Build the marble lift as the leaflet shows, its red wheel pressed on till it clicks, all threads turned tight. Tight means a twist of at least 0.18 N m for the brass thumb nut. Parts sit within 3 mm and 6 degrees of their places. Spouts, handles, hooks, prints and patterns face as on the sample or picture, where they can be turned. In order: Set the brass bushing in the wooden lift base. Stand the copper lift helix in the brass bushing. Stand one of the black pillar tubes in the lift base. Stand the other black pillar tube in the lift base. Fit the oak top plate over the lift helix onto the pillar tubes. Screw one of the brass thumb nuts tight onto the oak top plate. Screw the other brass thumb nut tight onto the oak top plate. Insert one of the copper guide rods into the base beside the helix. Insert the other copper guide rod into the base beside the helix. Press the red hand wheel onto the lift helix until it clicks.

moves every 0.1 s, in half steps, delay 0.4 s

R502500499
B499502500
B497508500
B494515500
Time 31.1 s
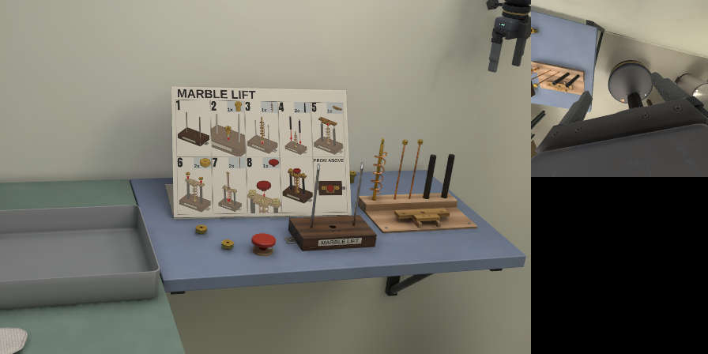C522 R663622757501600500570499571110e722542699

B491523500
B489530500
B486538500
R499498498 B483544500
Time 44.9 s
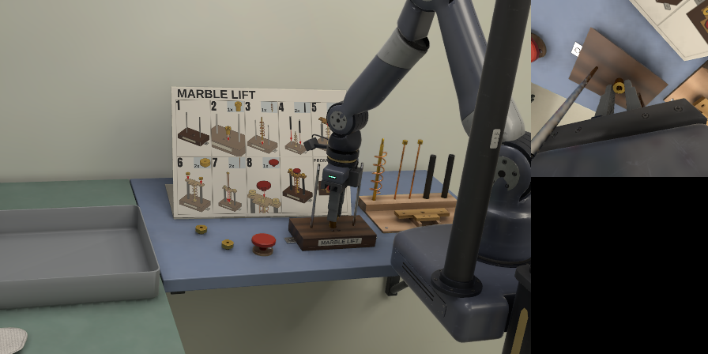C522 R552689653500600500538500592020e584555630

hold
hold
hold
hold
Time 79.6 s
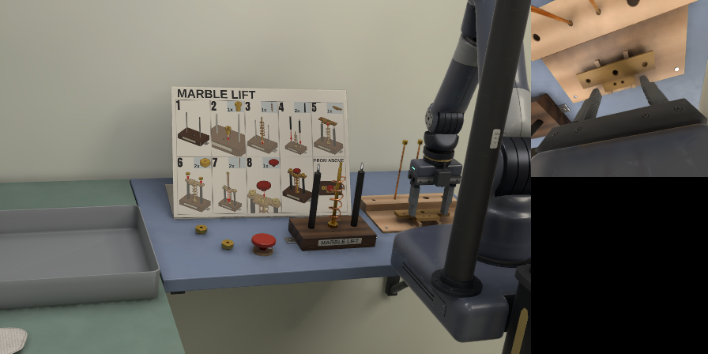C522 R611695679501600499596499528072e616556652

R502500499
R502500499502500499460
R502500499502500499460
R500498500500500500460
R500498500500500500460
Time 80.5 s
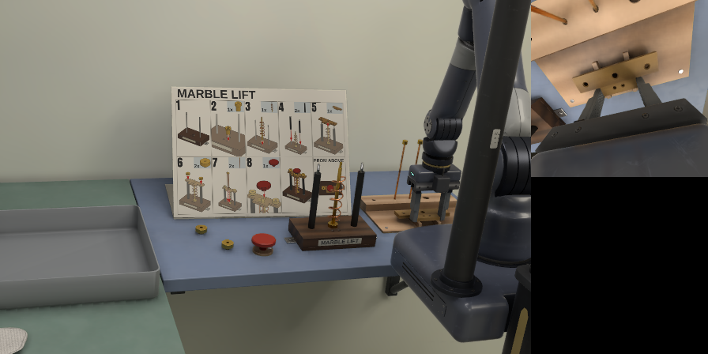C522 R611697679501600500596499528059e615558654

hold
hold
hold
R499474498
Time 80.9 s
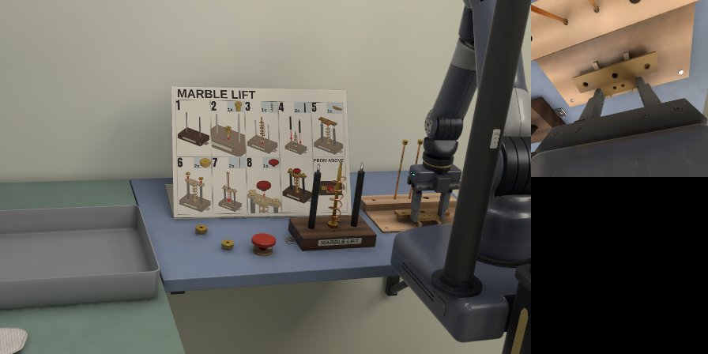C522 R611697679501600500596499528058e615558654

R499444498
R495418496
R489408493
R479404487
R471404482
R458412475
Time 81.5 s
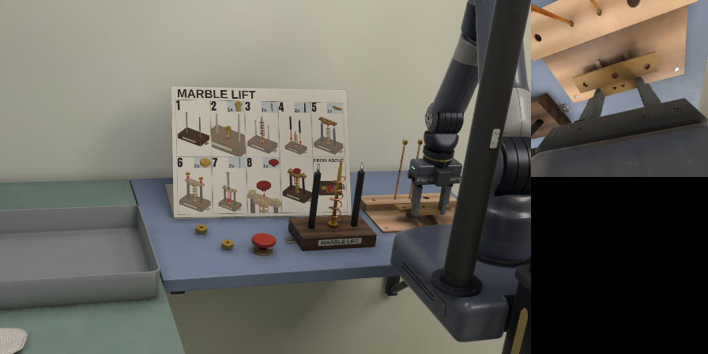C522 R610686679501600500596499528058e617551644

R447420468
R437432462
R428444458
R420456456
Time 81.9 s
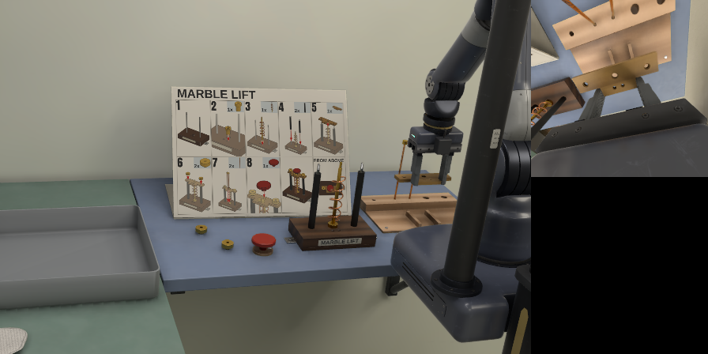C522 R605668676501600500596499528058e619542623

R416468453
R415478452499498503500
R412486451
R411494449
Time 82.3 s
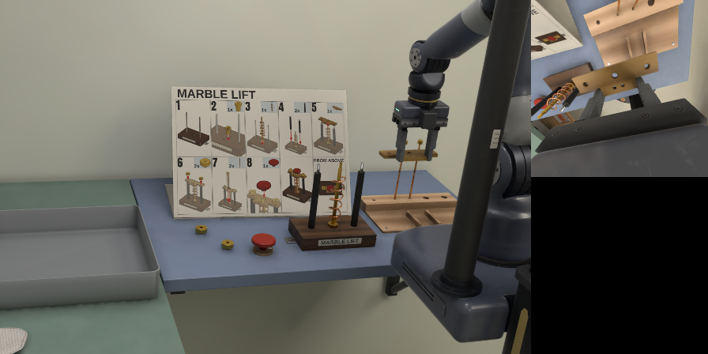C522 R591654668502600501596498528058e620540610

R412500451
R423504457
R435510463
R459518477501500502500
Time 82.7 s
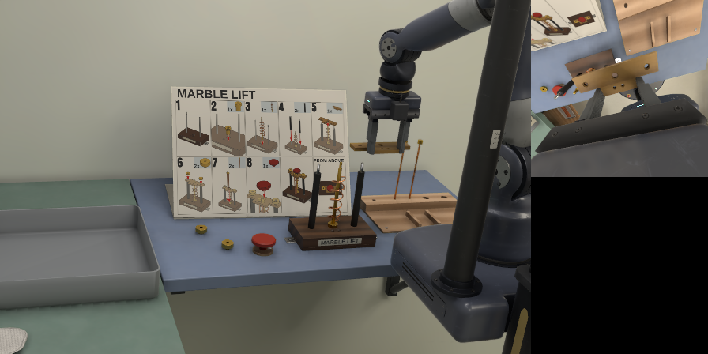C522 R569649656501600501596498529058e617540608

R481522490
R496516498
hold
hold
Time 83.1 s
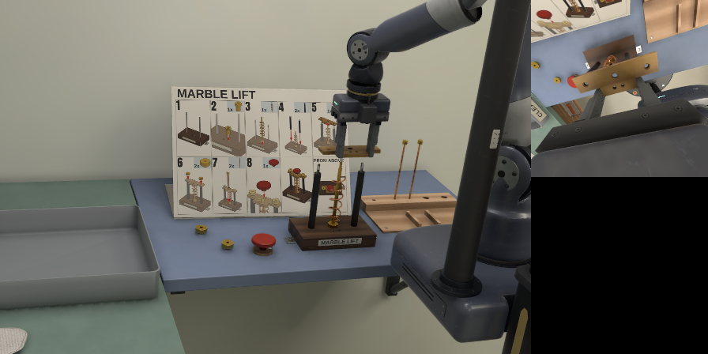C522 R556651648501600501596499529058e610541610

hold
hold
hold
R500504500
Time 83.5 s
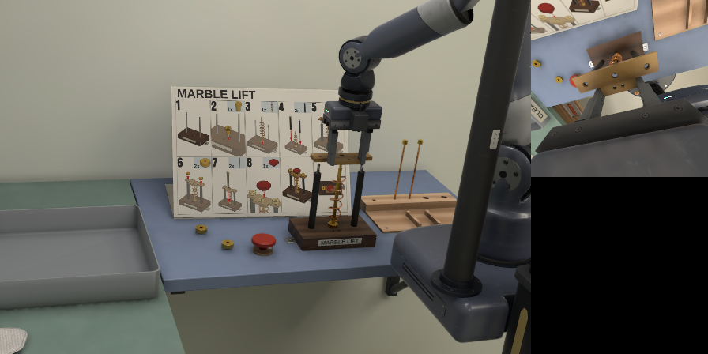C522 R554653648501600502596499529058e609541611

R500508500498502501500
R502510499
R503510501
R503510501
R502510499
R502510499
